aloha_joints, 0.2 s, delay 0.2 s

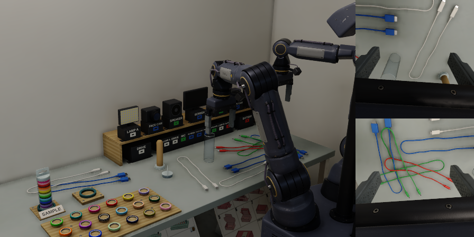R joints -12 13 13 84 -21 92 26, 415 -160 1053, 0 0 -100, 0 100 0, 110. L joints -24 14 -3 91 -19 81 24, 426 158 1005, 2 0 -100, 0 100 0, 109. Torso joints 398. Base. Camera -703 1240 1593, 74 -58 -34, -61 -79 0
[-0.410, 0.249, -0.057, 1.581, -0.325, 1.420, 0.417, 0.99, -0.215, 0.228, 0.232, 1.464, -0.366, 1.610, 0.461, 1.00, 0.398, 0.000, 0.000, 0.000]

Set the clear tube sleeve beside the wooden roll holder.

[-0.432, 0.415, -0.058, 1.483, -0.407, 1.190, 0.485, 0.67, -0.215, 0.228, 0.232, 1.465, -0.366, 1.610, 0.461, 1.00, 0.398, 0.000, 0.000, 0.000]
